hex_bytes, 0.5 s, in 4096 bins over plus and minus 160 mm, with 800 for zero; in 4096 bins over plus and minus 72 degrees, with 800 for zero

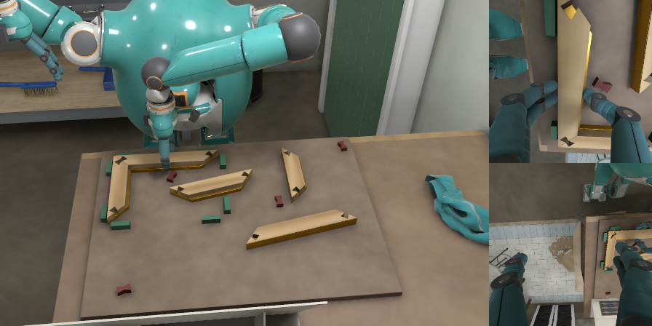R -469 681 1008, 0 100 0, 100 0 10, 126, tips 0 -75 146, 12 74 147, -12 74 147. L -183 908 998, -2 100 1, 9 1 -100, 37, tips 0 27 146, 12 -27 147, -12 -27 147. Base. Camera 950, 0 68 73, 100 0 0

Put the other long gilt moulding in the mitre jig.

80080080080080080000080080080080080080080080080089D87D6A48008017F3A008008448018007CA8018007CA801800800800
